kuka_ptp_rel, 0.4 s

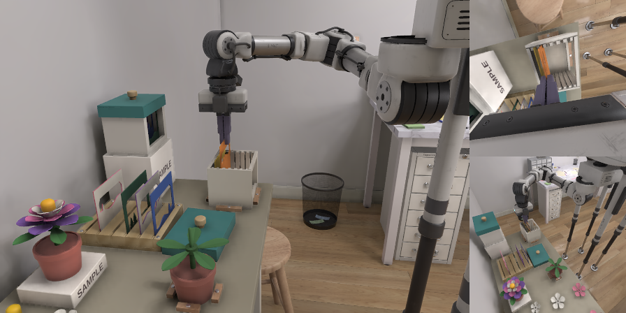R joints 71 99 -80 121 -76 93 -44, 637 -59 156, -1 1 -100, -99 -11 1, 1. Torso joints 609. Base. Camera 370 741 433, 27 -89 -36, -96 -28 -3

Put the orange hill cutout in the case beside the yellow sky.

PTP_REL {A1 0.18, A2 -1.92, A3 -3.47, A4 1.01, A5 -3.41, A6 -2.08, A7 0.21}
GRIP(7.9)
